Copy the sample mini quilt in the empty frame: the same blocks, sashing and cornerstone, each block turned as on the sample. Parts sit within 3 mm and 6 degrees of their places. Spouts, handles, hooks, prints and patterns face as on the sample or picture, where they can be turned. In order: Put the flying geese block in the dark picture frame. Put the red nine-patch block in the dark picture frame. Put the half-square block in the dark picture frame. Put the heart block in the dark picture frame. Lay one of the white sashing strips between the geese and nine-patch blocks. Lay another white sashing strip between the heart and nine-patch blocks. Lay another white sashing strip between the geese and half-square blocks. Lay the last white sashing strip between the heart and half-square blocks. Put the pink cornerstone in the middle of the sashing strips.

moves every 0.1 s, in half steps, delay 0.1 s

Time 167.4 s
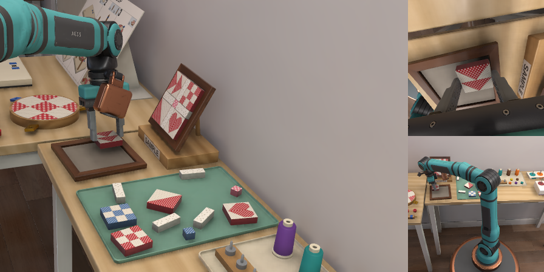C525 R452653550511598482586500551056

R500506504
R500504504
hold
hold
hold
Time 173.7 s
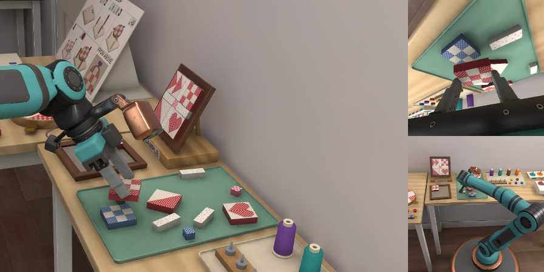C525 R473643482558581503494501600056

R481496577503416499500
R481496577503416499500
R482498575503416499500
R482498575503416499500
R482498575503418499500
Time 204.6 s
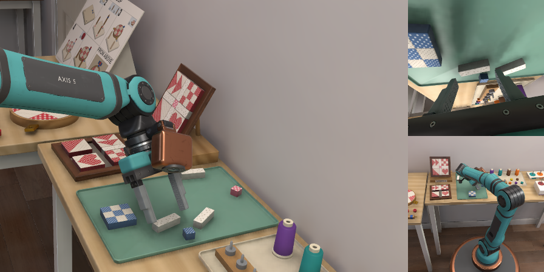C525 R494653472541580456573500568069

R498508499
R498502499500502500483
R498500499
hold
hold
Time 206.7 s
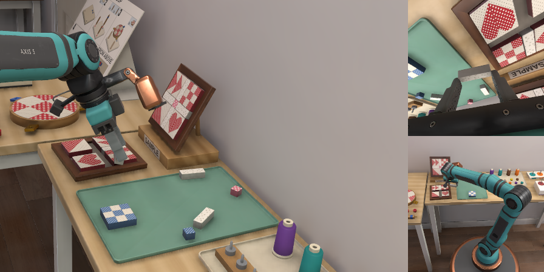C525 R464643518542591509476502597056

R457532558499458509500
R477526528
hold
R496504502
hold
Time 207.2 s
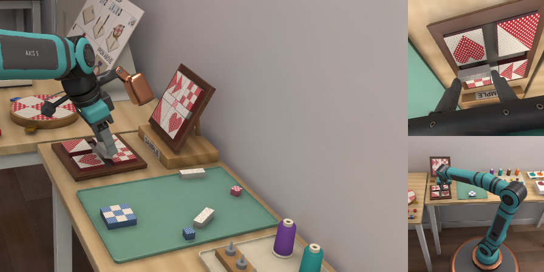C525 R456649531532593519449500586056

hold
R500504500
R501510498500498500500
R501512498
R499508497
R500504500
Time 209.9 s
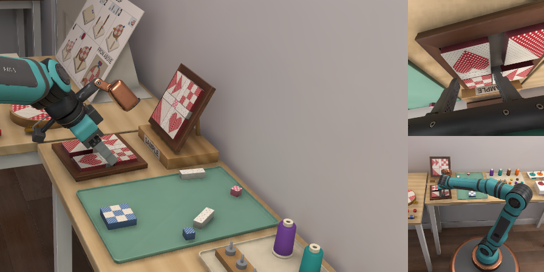C525 R456651530551580532447500585063

R553450492501456498500
R562466492503448499500
R566480494504446498506
R564484493504448498500
R562490492502450497500
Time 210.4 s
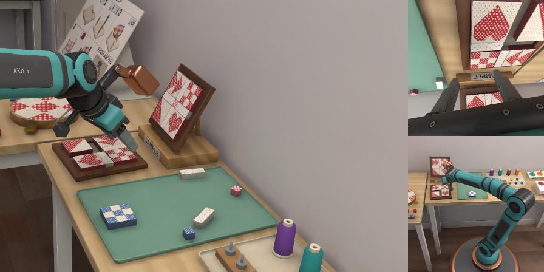C525 R468643529538580547422499563069

R561492491502450497500
R561496494504448498500
R561498494504446498500
R564498493504446498500
R571500493504440498500
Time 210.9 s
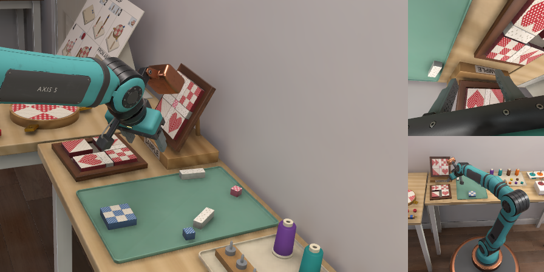C525 R481642527519578559405500531069

R578504493505434499500
R587510493505428499500
R590516492504424500500
R578522493504434500500
R557530494503452502500
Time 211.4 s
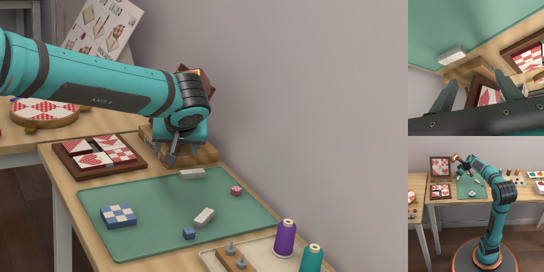C525 R496644526492577564401500488069

R531528495502472501500
hold
hold
hold
R498500499
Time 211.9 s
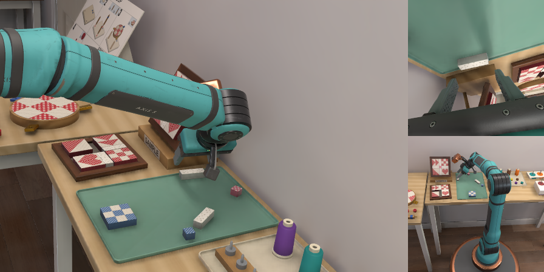C525 R504649525478576561406500466069

R498508499
R497518498
R498524496
R498524496501500498500
R499520497
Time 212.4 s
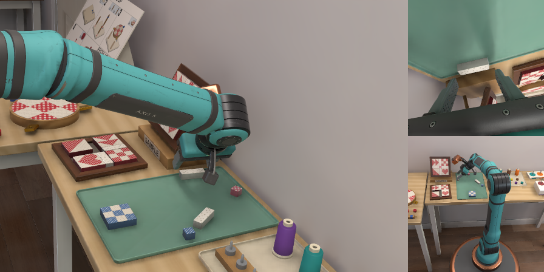C525 R504653525478576561406500466069

R498514499
R498508499
R498502499500500500483
hold
hold
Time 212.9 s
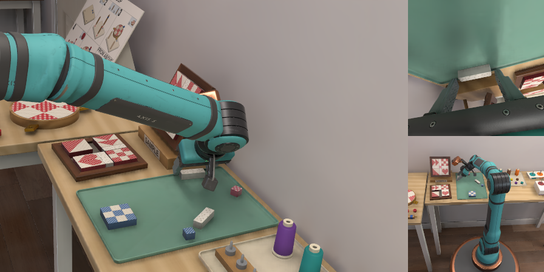C525 R504655525478576561406500466058

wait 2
R499488497
R495474497
R483456497500506500500
R463442499498516499500
R433444507494534499500
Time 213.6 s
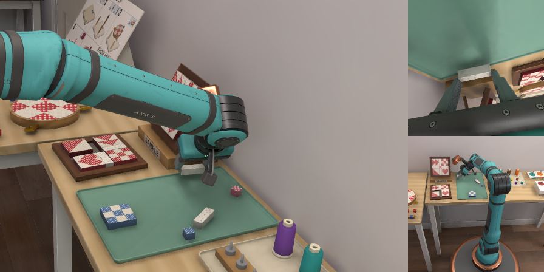C525 R502650525480576562405500469056

R408452515492548498500
R395466522489558498500
R395476524489562498500
R401486526489562498500
R409490525490558501500
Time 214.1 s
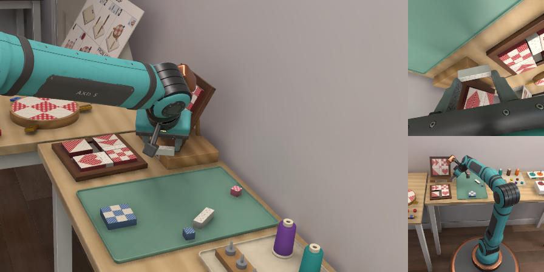C525 R485643529502581559400500503056

R414492528492556502500
R417494528491556504500
R417496530491556504500
R417498530491558504500
R416500532493560505500
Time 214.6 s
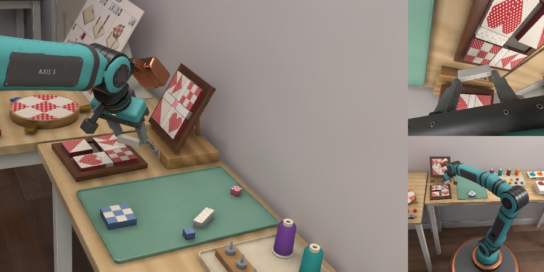C525 R465642536524585546411500546056

R417502535491562507500
R417508539491564507500
R419514543492564509500
R436524539493554508500
R460528530496540507500
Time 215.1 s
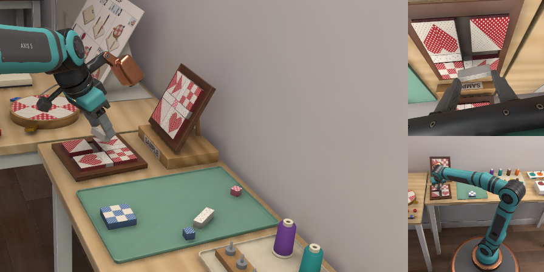C525 R450644544536588529437500578056

R482526515
R493514505499510502500
hold
hold
R498498499
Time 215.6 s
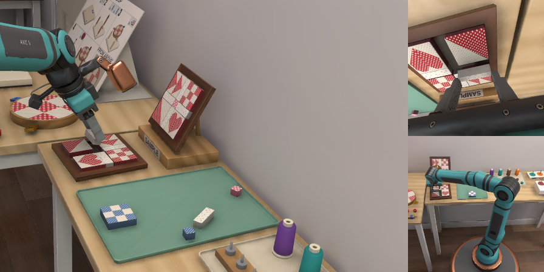C525 R446648547538590523448500586056

hold
R498500499
R501506498
R501510498
R501512498499500502500
hold
R501504498
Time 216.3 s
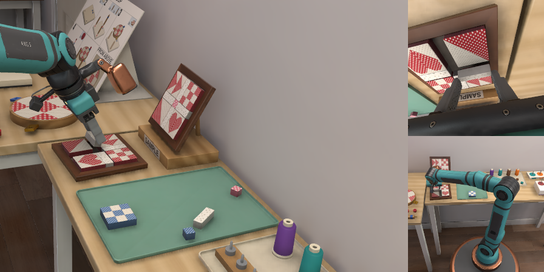C525 R447650547538590523448500585056

R501502498502500497500
R499504497509500484500
R496506495516500472500
R494510494523500465500
R493510496523500465500
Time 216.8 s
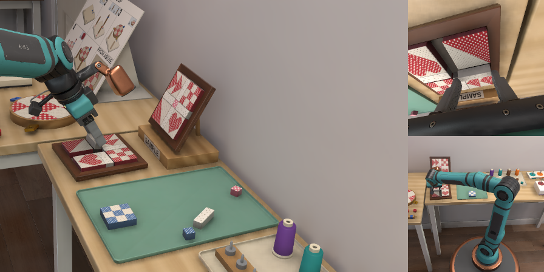C525 R447652547546585527448501586056

R493510500
R494508503
R495506504502500497500
hold
hold
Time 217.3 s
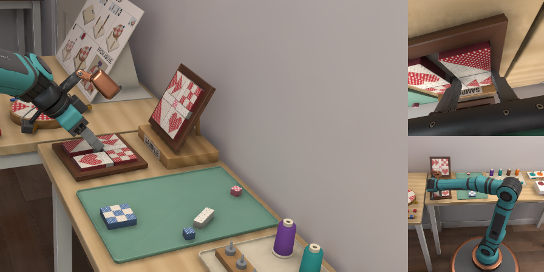C525 R446654547556576533448500586056

hold
R497498498500500500510
R497498498500500500507
hold
hold
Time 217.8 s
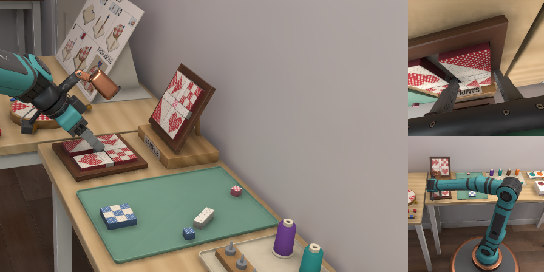C525 R446654547557575533448501586063

R499494497
R498484499
R503472495502496501500
R515452483499484502500
R528444468498472503500
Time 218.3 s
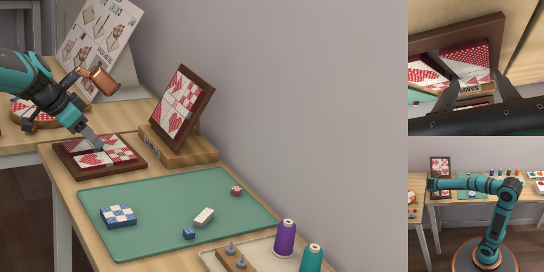C525 R446652547556576534448500585063

R542450453497460505500
R549466443496452507500
R556478440494448506506
R555484442495446504500
R554488443496448502500
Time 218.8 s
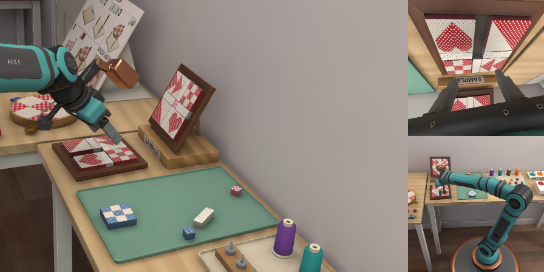C525 R456644537540579546424500565069

R551490444496450502500
R553492445495450501500
R554494443492448502500
R554496443492446502500
R557496438492442502500
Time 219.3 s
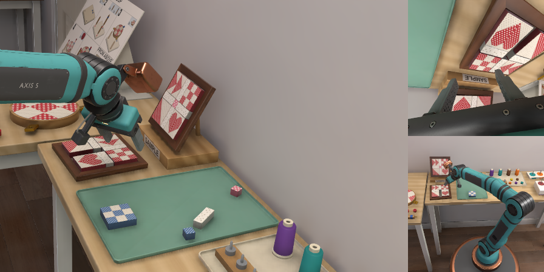C525 R467643525519582554406500534069

R563496432493436500500
R572498424491428499500
R581500417489422498500
R586502412488418497500
R589504408486416496500
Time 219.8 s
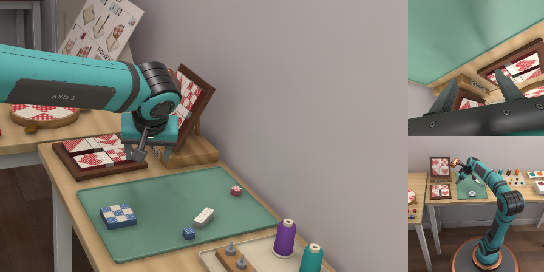C525 R481643510493585551401500486069

R590506406487414495500
R588510405488414493500
R587512407488414493500
R586516409489416491500
R578522418489424491500
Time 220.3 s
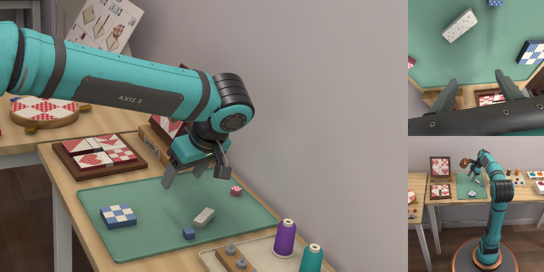C525 R502645489469590531432501427069

R561528436491442492500
R539530458494462494500
R518520478495480497500
hold
hold
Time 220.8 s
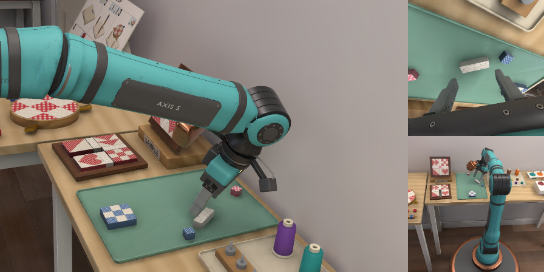C525 R510650481465592519454500411069

R498500499
hold
hold
hold
R498506499
R497514498
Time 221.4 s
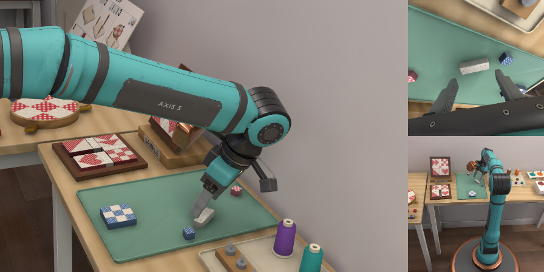C525 R510650481465592517455500411069

R497520498
R498522496
R499516497
R499512497501502498500
R498506499
